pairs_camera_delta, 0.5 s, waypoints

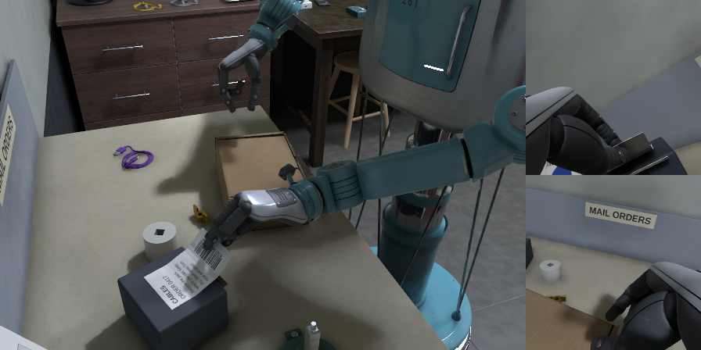R -44 -143 958, 10 99 4, -98 10 -18, 12, tips 15 28 125, 15 66 126, 6 43 74. L -71 102 685, -74 67 10, 41 33 85, 0, tips 16 -44 123, 16 -55 124, 6 -44 67. Base. Camera 577, 1 -82 -57

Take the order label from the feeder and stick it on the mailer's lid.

R: position x=+0 y=+0 z=+0 grip=+1 thumb thumb_x=+0 thumb_y=+0 thumb_z=+0 index index_x=+0 index_y=+0 index_z=+0 middle middle_x=+0 middle_y=+0 middle_z=+0 | L: position x=-6 y=-53 z=-43 rotation rx=-3.7 ry=-2.9 rz=+4.3 thumb thumb_x=+1 thumb_y=-8 thumb_z=-2 index index_x=+2 index_y=+8 index_z=-3 middle middle_x=+0 middle_y=+0 middle_z=-4
